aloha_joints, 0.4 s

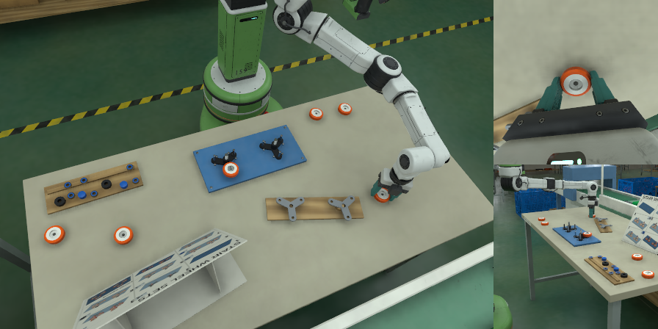R joints -38 81 88 49 -82 -86 27, 957 111 15, 0 0 -100, 60 80 0, 54. Torso joints 345. Base. Camera 1233 -616 1041, -46 27 -85, 38 92 8
[-0.672, 1.411, 1.528, 0.855, -1.424, -1.502, 0.463, 0.58, 0.345, 0.000, 0.000, 0.000]

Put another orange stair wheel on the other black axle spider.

[-0.673, 1.417, 1.524, 0.860, -1.425, -1.511, 0.459, 0.47, 0.345, 0.000, 0.000, 0.000]
